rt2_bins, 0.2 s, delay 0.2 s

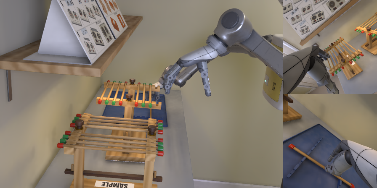R 640 -510 65, -1 0 -100, 100 4 -1, 5, tips 16 36 134, 17 66 135, 7 47 80, -11 43 71. L 519 429 461, 0 0 -100, -100 0 0, 104, tips 9 10 133, 25 -112 135, 6 -113 135, -11 -113 131. Base. Camera 616 1404 755, 4 -95 -31, -100 -7 6

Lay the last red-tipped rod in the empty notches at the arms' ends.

0 128 128 128 128 128 128 244 128 128 128 128 128 128 128 128 128 128 128 128 128 128 128 128 128 128 0 128 128 128 128 128 128 128 128 128 128 128 128 128 128 128
